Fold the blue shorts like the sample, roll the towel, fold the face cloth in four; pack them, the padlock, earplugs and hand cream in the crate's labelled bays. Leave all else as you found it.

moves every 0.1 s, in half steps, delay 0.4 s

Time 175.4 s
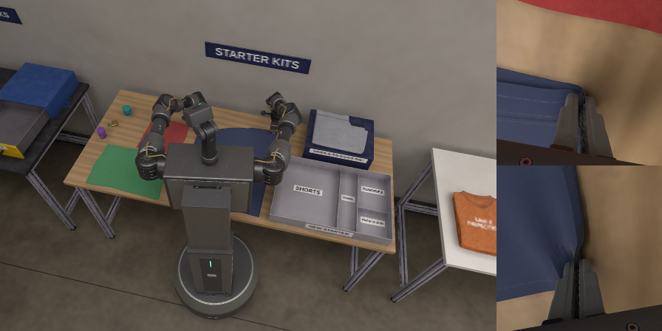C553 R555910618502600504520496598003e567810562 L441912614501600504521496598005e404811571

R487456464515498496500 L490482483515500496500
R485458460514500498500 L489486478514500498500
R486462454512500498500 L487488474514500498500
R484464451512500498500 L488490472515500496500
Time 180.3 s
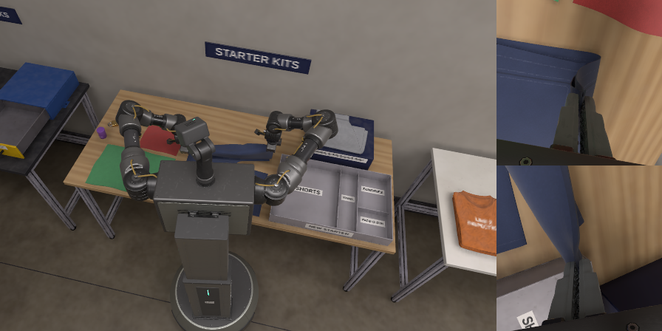C553 R544866552508593537519463591003e590773513 L433886561507593537519463591005e377787533

hold
hold
hold
hold
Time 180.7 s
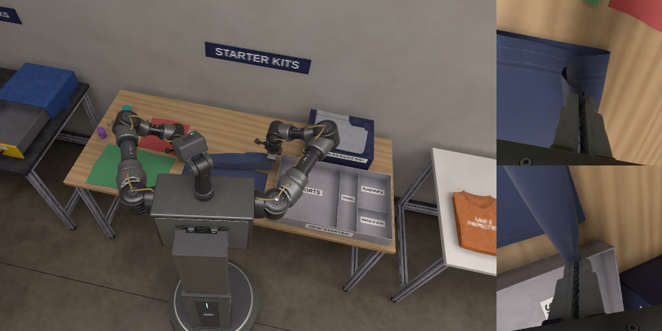C553 R544866540508593537519462591003e589774498 L433886548507593537519462591005e376787518

hold
hold
hold
hold
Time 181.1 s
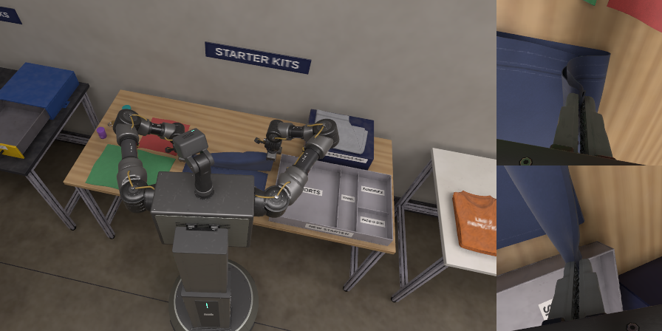C553 R544867541508593536519463591003e589774499 L433886549507593536519463591005e376787519

hold
hold
R492510471498500502500 L495506493
R483522445494500501500 L491516489498500500500
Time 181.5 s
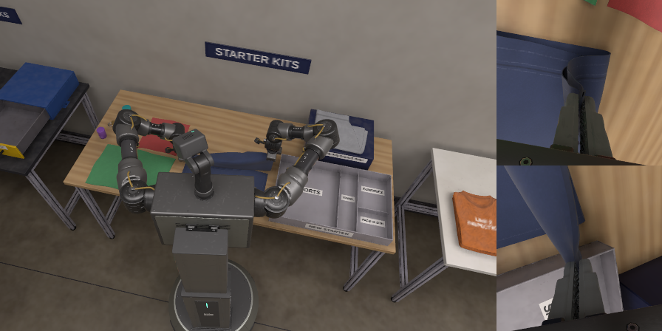C553 R544867541508593536519463591003e589774499 L433886550507593536519463591005e376787519

R477528432492500501500 L488520486
R477528432492500501500 L488518486498500500500
R479530431492500501500 L488520486
R479532431492500501500 L490522485498500500500
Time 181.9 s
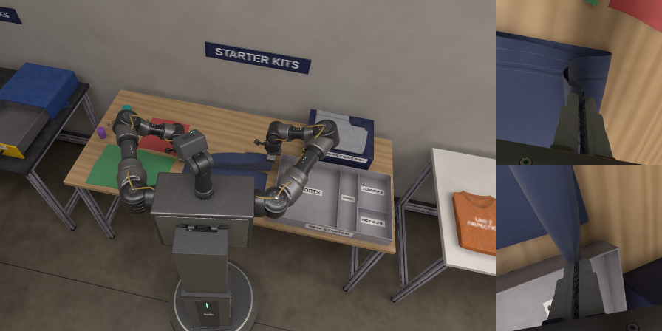C553 R542869535507594534519465592003e589775499 L432888548507593536519463591005e375789518

R479534433492500503500e475520519 L492520485
R480536437492502503500 L490520487498500502500
R480540439492500501500 L489520488498500502500
R480542441494500501500 L491522489
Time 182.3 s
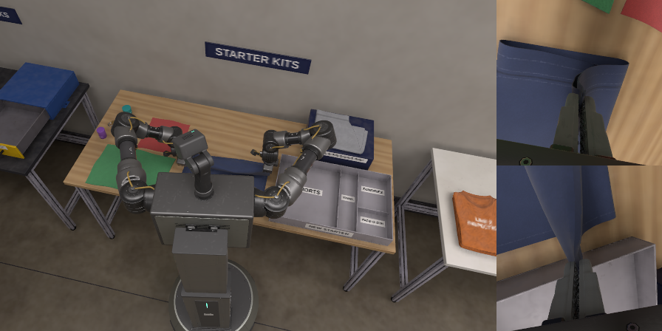C553 R538875521506595529519470593003e586779502 L430892546507594535519465592005e373792518

R481544443494500501500 L491522489498500500500
R483546443 L492522487
R485550446496500501500 L494522487498500500500
R485552446496500501500 L494522487498500500500
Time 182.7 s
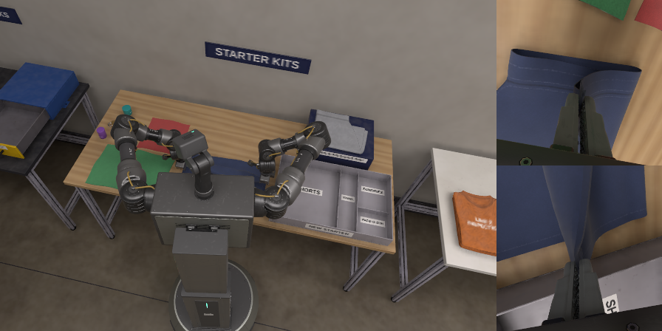C553 R534883509505597524520475595003e581785505 L428896543507594533519466592005e372795517

R485554448494500501500 L493522491
R485554448494500501500 L493522489498500502500e502508500
R485554450494500501500 L493524489
R486552452e474556501 L495520491498500500500
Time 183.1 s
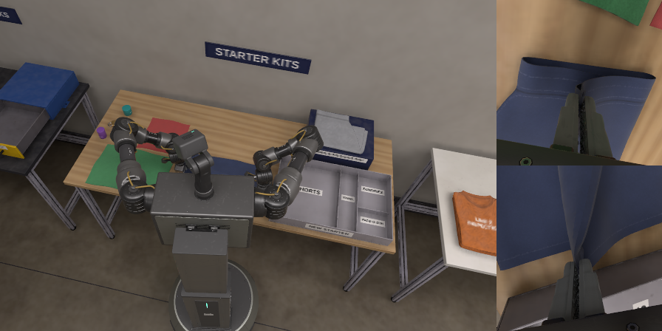C553 R531893498504598521520479596003e575796508 L427901541507595532519467593005e371798516

R490534468 L495514493
R496512485498500500500
hold
hold
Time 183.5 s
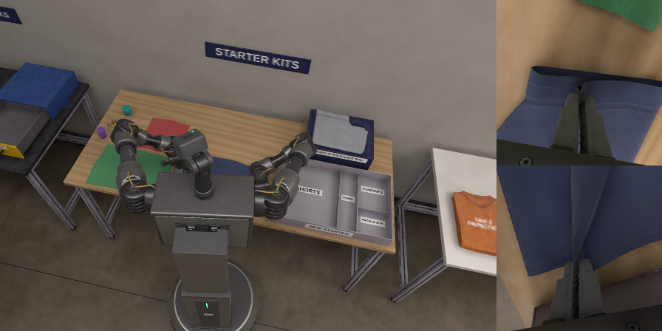C553 R527904488504598517520482596003e570809508 L425906539506595531520469593005e371801516

R502500500
hold
hold
hold
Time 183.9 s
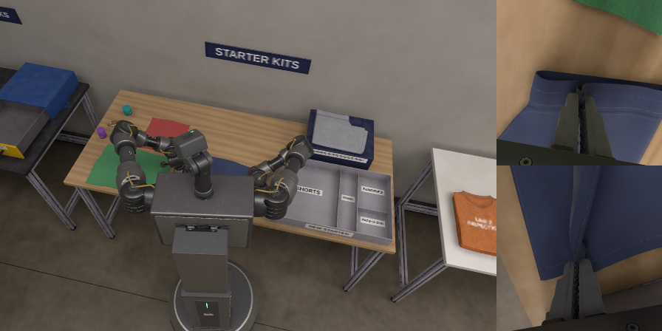C553 R527906486504599517520483596003e569810508 L425906538507595530519469593005e371801516

hold
R497506492 L499504494
R496514485 L498508488500500502500
R494518481500500500500 L494512485
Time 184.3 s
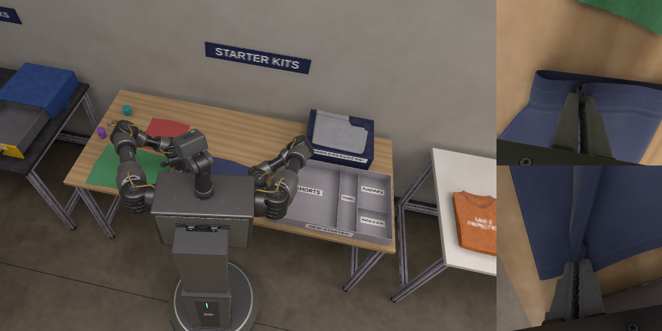C553 R527906486504599517520483596003e569810508 L425906538507595530520469593005e371801516

R494516483 L494510487
R496512487 L495508491
L499502496
hold
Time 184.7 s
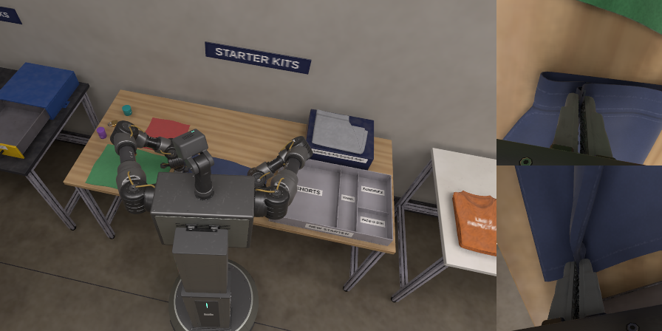C553 R526908484504598517520483596003e567813508 L425908536506595530520469593005e371803515

hold
hold
hold
hold
R499498490496500501519 L499498492492500501517
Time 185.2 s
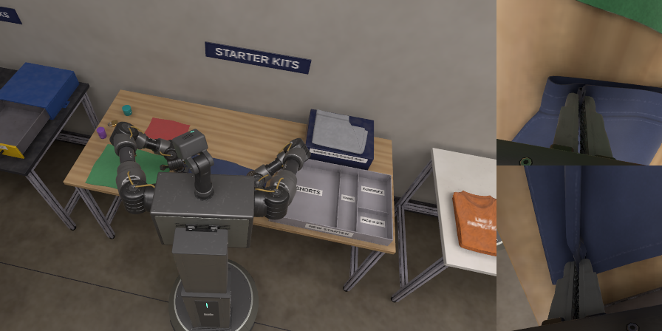C553 R526910482504598517520483596003e566815508 L424909535506595530520469593005e370803515

R498494482492500503540 L496496483486500502540
R497492475488500502540 L495492479481500504540
R495492475488500502540 L495490477481500504540
R494492483490500503540 L496490483485500504529
R497492492494500501500 L497492490492498503500
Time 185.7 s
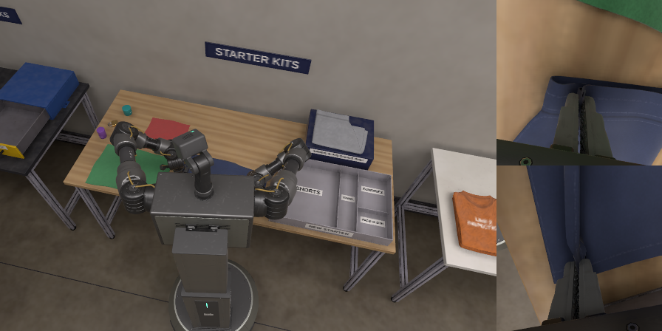C553 R525909481503599514520485597005e567815507 L424908534506597525520474594016e371803515

R499492496494500501500 L499492494494500501500
R501488496494500501500 L501488496494500501500
R502466502494500501500 L498468502494500501500
R503440508494500501500 L499444506492500501500
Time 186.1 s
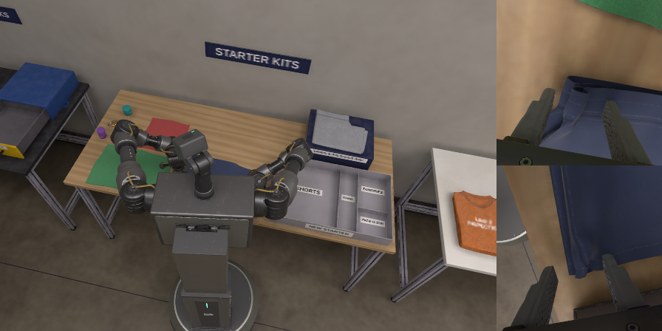C553 R525908477501600508521492598055e568814507 L423907530503599516520484597058e372801516

R502426514494500501500 L499430510492500503500e501440506
R502428512494500501500 L499434510492500503500
R503454508 L499458506494500501500
L500482502
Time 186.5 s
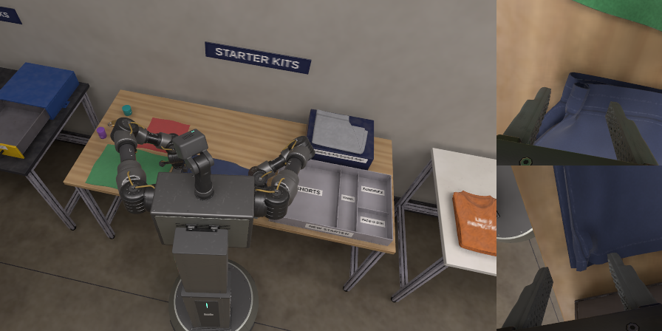C553 R525901478500600503521497598059e571807508 L423900530502599511520489597060e371795517

R500500500498500500500
L500500500
hold
hold
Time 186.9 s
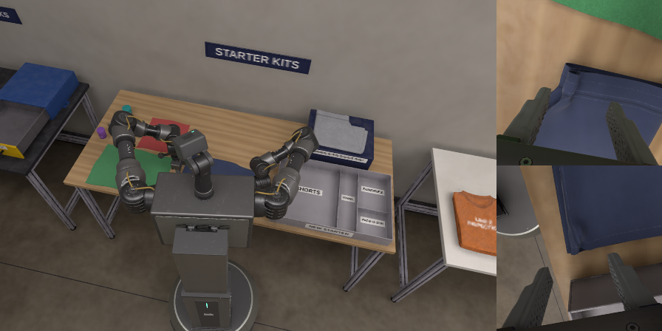C553 R525891479500600501521499598059e572797509 L422891532502600507520493598060e372788517

hold
hold
hold
R500500502 B500500503
B500500513
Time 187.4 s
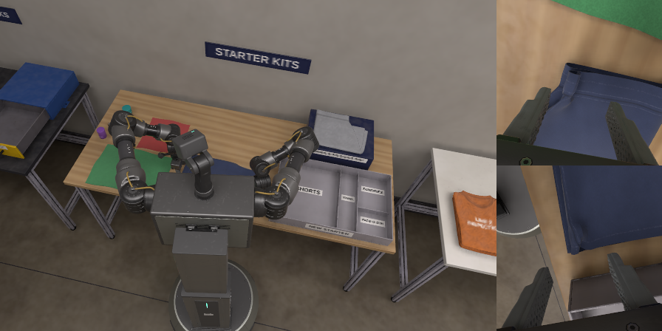C553 R525891479500600500521500598059e573797509 L423891532502600507520493598060e372788517

R500500500 B500500527
R498500500 L496500499 B500500542
B500500555
B500500565
R496500499 L496500497 B500500573
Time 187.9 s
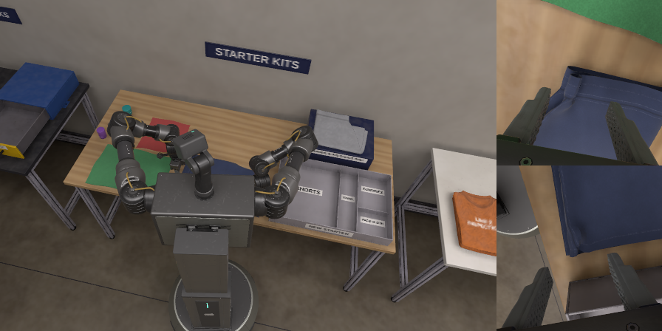C553 R524891481500600500518500598059e571797510 L420891531501600507518493598060e370788516

R498500500 L498500498 B500500577
B500500579
B500500576
B500500573
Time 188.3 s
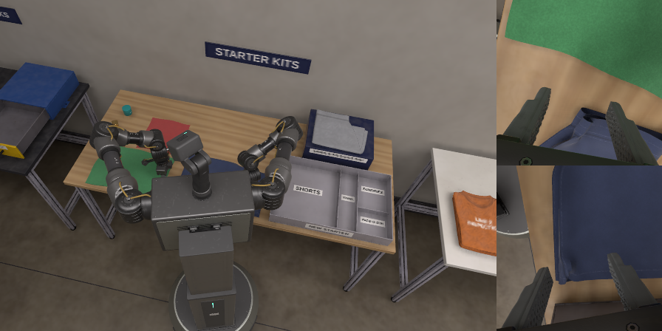C553 R509891490500600500500500600059e549797529 L397891520500600507500493600060e351788495

B500500566
B500500556
B500500543
B500500528
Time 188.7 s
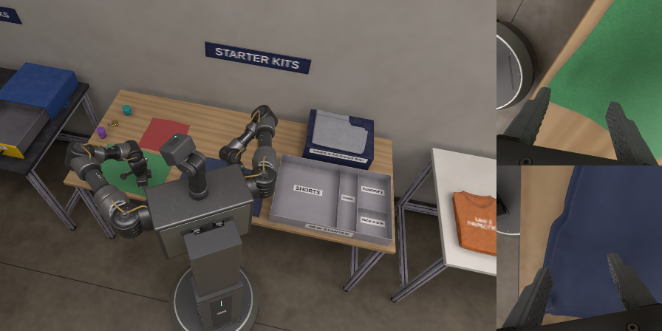C553 R492891497500600500481500598059e528797541 L377891504499600507480493598060e338788474

R504500501 L504498503 B500500514
L503498504
R504500501
hold
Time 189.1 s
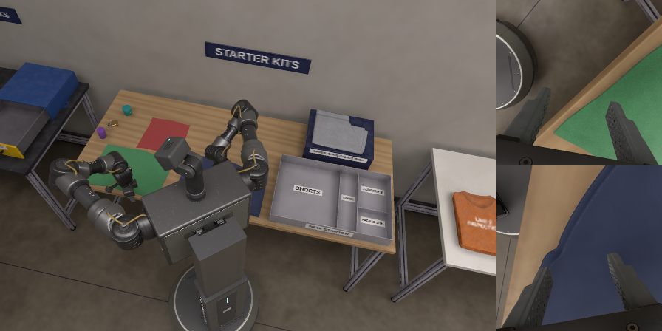C553 R479891499500600500466500594059e505797549 L364891489498600507466493594060e329788452

hold
hold
R488496515500516500490
R478494531500532500500
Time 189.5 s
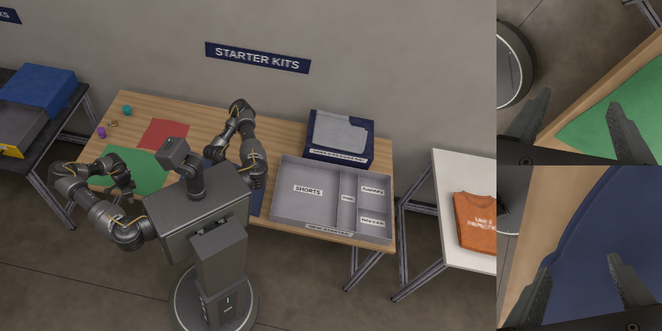C553 R478891500500600500465500594059e502797550 L363891489498600507465493593060e328788449

R471492538500540500500
R471494538500540500500
R471494538500540500500
R471494538500540500500
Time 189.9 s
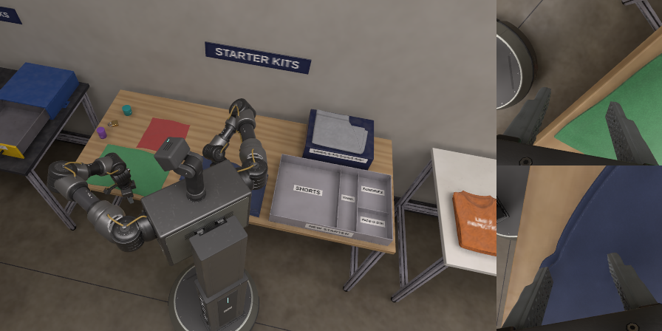C553 R476891503500600500475500597051e503795550 L363891489498600507465493593060e328788449

R471494536500540500500
R471496536500540500500
R469496536500540500500
R469498536502540500500e492488501
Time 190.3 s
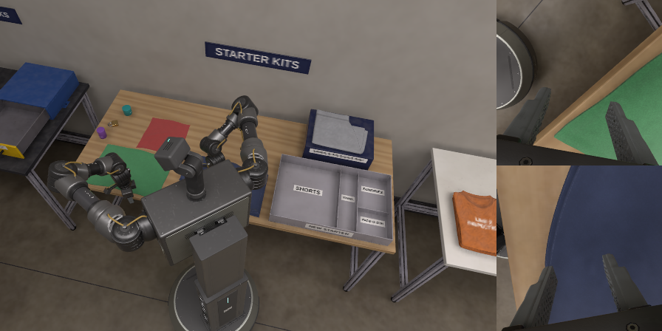C553 R470889510500600500503500600049e505792551 L363891489498600507465493593060e328788449

R469498536502540500500e488490498
R469500534500540500500e488492498
R467502532500540500500e486500498
R467506532500540500500
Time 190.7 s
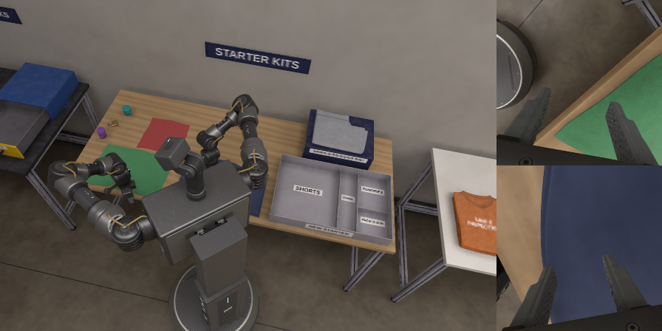C553 R463889518500600500531500595049e505790551 L363891489498600507465493593060e328788449

R465506532500540500500
R465508534502540498500
R466510530503538496500
R464512529503538496500
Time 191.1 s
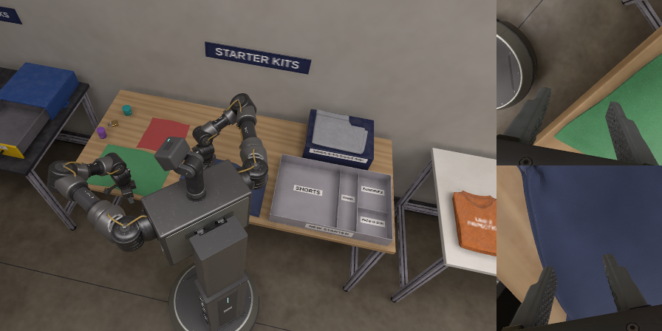C553 R458889524500600500554500584049e503789551 L363891489498600507465493593060e328788449

R464512529503540496500
R464514529503540496500
R464516527503540496500
R462518527503540496500
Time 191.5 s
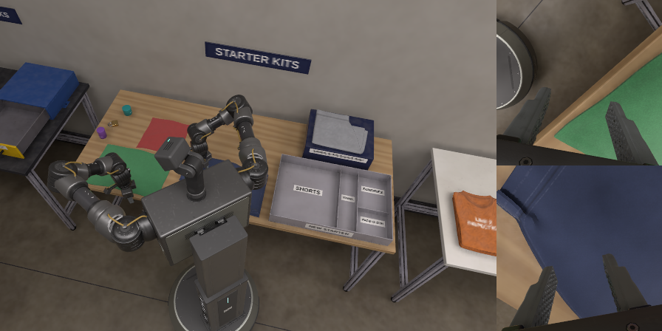C553 R451891530502600500575498566049e498791550 L363891489498600507465493593060e328788449

R462520525503540496500
R462522525501538494500
R462522525501538494500
R460522527503540496500
